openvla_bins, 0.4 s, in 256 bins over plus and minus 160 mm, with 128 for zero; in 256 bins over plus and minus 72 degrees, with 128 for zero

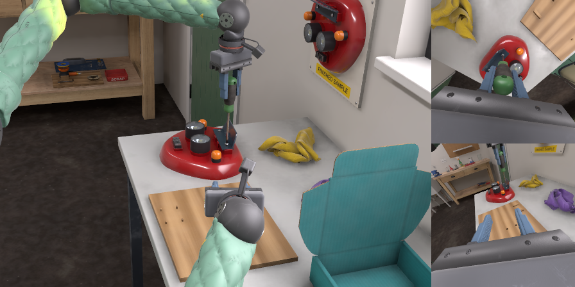R 30 92 1203, -5 -22 97, 100 2 6, 50. L 39 -139 1566, -2 89 45, -76 28 -59, 32. Camera 1608, 4 -88 -47

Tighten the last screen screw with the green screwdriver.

128 128 128 128 128 128 116 127 128 128 125 202 168 0
